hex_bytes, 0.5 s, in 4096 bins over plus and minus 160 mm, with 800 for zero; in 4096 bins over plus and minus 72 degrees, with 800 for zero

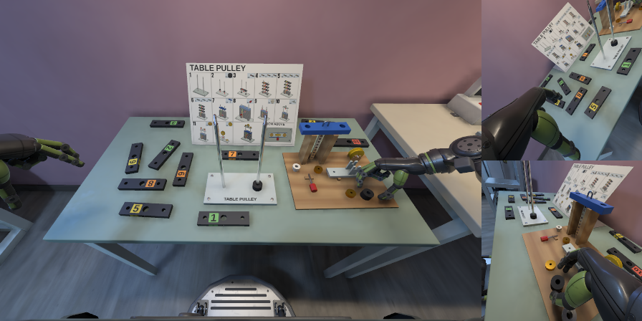R 403 475 300, -33 89 -32, -70 0 72, 46, tips 15 16 124, 24 77 125, 6 77 125, -10 40 66, -22 39 59. L -396 305 214, 0 100 0, -44 0 -90, 96, tips 15 12 123, 24 -105 124, 6 -106 125, -10 -40 66, -21 -39 60. Base. Head 0 49. Camera 518, 0 75 66, 100 0 0

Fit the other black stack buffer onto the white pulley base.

7B17FD8A3800800800B1680186E8007FF784800800792801800800800800800800800800800800800800000800800800800800800800800800800800800800800800800800800800800
